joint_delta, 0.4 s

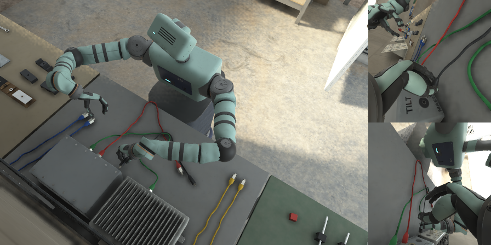R joints 78 65 -31 97 -88 113 43, 495 -160 154, 28 44 -85, -84 55 1, 34, tips 13 16 104, 20 63 106, 5 63 105. L joints 102 56 -76 97 121 -56 -26, 571 33 56, 29 -2 -96, 9 100 0, 10, tips 13 -27 104, 20 -50 105, 4 -49 105. Torso joints 138. Base. Camera 889 424 1141, -49 -22 -85, -54 84 9

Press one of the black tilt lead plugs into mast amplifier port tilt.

R500500500500500500500499t500500500i500501500 L496482509453522482470490t501483494i499509497m500509495 B500500500
